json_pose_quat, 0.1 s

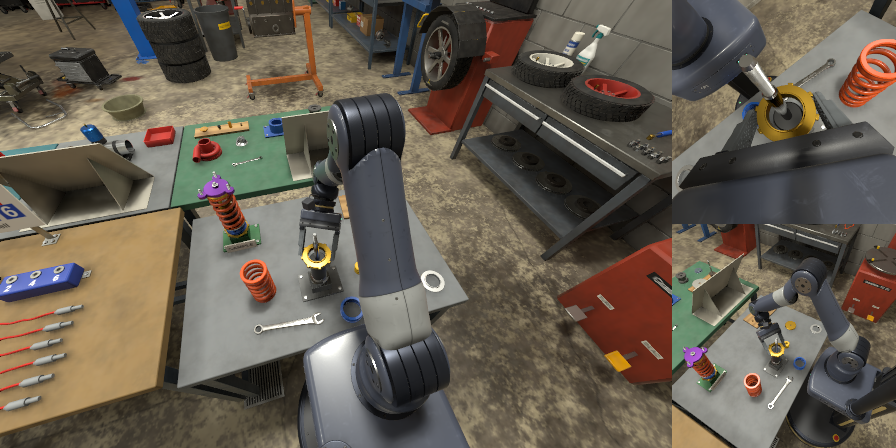R 385 86 197, -67 32 -67, 43 90 1, 81. Base. Head -16 52. Camera 14 133 802, 60 -17 -79, -27 -96 0
{"arm": {"position": [0.385, 0.086, 0.197], "rotation": [0.395, -0.200, -0.892, -0.092], "gripper": 0.081}, "base": [0.000, 0.000, 0.000], "head": [-0.272, 0.902]}

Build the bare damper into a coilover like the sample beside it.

{"arm": {"position": [0.386, 0.085, 0.196], "gripper": 0.072}, "base": [0.000, 0.000, -0.001]}
